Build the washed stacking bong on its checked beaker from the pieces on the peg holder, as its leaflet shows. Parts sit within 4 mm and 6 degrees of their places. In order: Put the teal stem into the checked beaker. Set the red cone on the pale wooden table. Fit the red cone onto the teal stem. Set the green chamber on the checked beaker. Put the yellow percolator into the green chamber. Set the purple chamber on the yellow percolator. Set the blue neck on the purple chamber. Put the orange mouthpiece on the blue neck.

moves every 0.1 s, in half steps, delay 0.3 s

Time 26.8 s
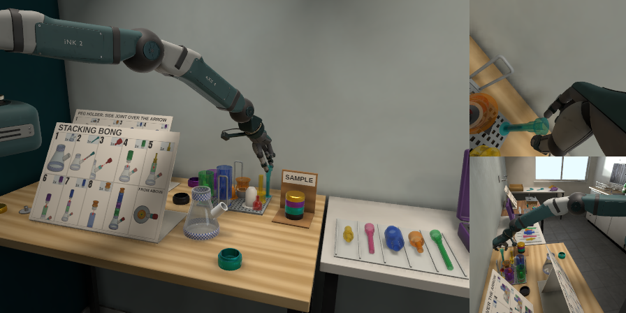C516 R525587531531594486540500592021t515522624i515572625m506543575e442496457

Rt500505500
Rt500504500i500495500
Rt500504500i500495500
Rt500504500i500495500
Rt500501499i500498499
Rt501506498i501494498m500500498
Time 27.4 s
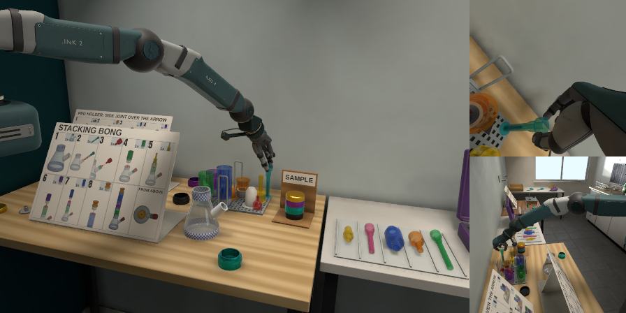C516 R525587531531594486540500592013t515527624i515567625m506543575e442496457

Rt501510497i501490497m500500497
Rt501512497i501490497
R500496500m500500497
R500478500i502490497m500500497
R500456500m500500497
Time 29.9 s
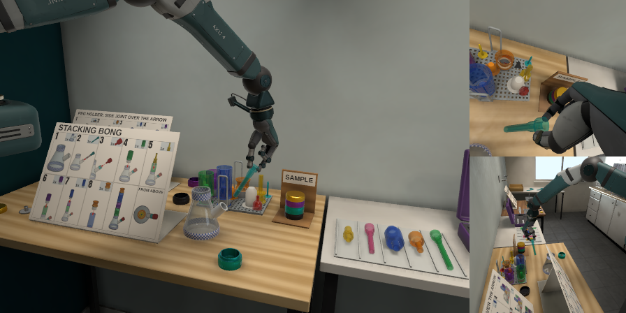C516 R511572478460588475576547545010t515529624i516564625m507545563e448463438

R506496434493530518500
R503498442494526516500
R493508459494518511500
R486512478497512508500
R488510492
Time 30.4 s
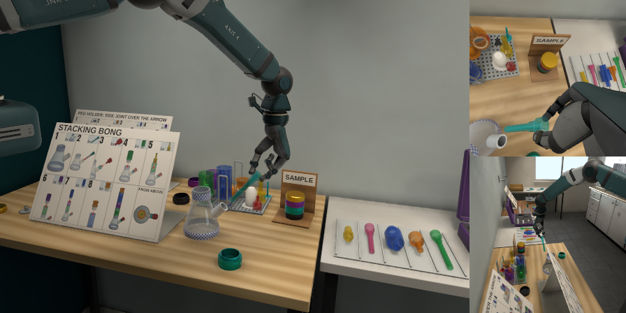C516 R512571460440578484576562520010t515529624i516564625m507545563e453465430

R496504500499502503500
hold
R500500500500500500500
hold
hold
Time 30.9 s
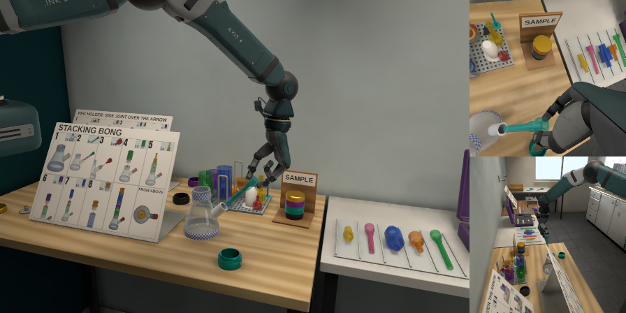C516 R510573456435575487573567512010t515529624i516564625m507545563e454466429

R496506500498504501500
R490512502497508503500
R486514504497508503500
R485514505
R478522505
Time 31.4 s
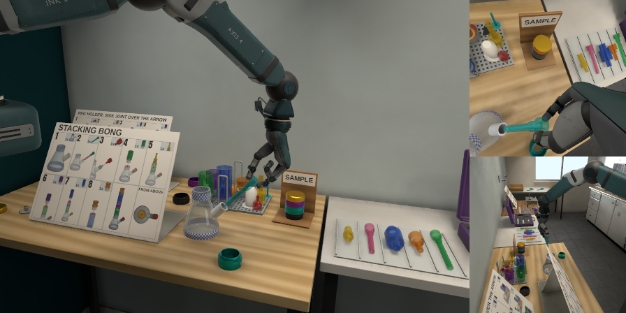C516 R509574456434574488573567511010t515529624i516564625m507545563e454466429

R471530508
R464536512
R462538512
R464538512500502500500
R467536510
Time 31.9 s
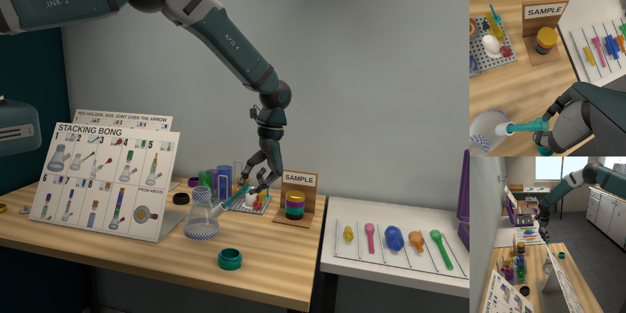C516 R503579458433573489573568508010t515529624i516564625m507545563e453467431

R473530508
R476522506500500500500
R483518505
R485516505
R490510502
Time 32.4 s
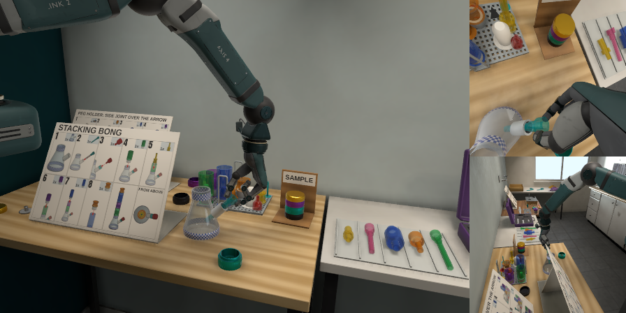C516 R495588460433573489573568507010t515529624i516564625m507545563e452468434

hold
hold
hold
Rt501506499i500495499
R502498499t499500500i500499500
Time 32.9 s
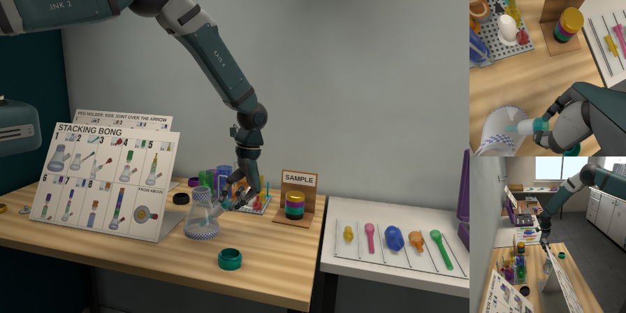C516 R492591461433573489573568507010t515529624i516564625m507545563e452468435

Rt500498500i500502500
R504496500t500496500i500504500
R515486500500502500500t500494500i500506500m500499503
R528476503502502495500i500506500m500500506
R537476521507500486500m500500506
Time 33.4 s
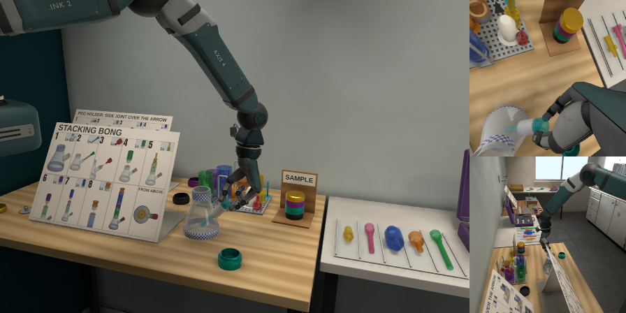C516 R492591461433573489573568507012t515527624i516565625m507545563e452468435

R538482542512496477500m500500506
R533492560514494472500m500500505
R527500567517492469500m500499505
R523506568519492468500
R521508569519492468500
